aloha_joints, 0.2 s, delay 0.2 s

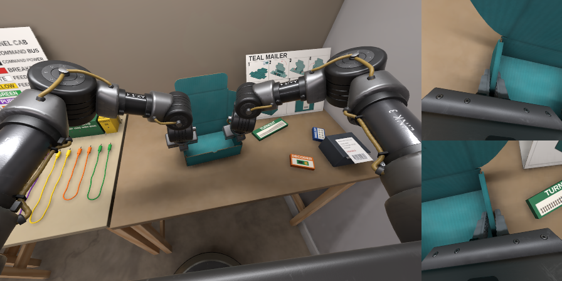R joints 92 19 -117 95 -59 -28 -25, 611 -167 43, 47 -6 -88, 14 -98 14, 16. L joints 91 2 -117 89 -66 -25 6, 589 59 41, 46 7 -89, 15 -99 0, 10. Torso joints 780. Base. Camera 118 -7 612, 64 -7 -77, -11 -99 0
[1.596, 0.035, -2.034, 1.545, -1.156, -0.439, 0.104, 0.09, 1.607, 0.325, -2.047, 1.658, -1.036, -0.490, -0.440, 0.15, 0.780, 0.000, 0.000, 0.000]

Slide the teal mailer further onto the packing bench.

[1.580, 0.043, -2.045, 1.528, -1.118, -0.444, 0.055, 0.08, 1.544, 0.261, -2.085, 1.541, -1.017, -0.512, -0.469, 0.14, 0.778, 0.000, 0.000, 0.001]
